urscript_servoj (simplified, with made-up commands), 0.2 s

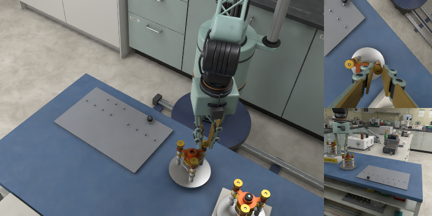R joints -6 31 96 0 53 161, 801 85 1009, 0 0 -100, -42 91 0, 24. Torso joints 27. Base. Camera 1555 172 1939, -65 -21 -73, -34 94 4
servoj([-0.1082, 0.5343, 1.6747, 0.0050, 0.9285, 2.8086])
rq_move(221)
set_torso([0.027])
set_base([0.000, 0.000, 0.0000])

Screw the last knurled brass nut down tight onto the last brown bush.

servoj([-0.1070, 0.5333, 1.6763, 0.0048, 0.9275, 2.8687])
rq_move(255)
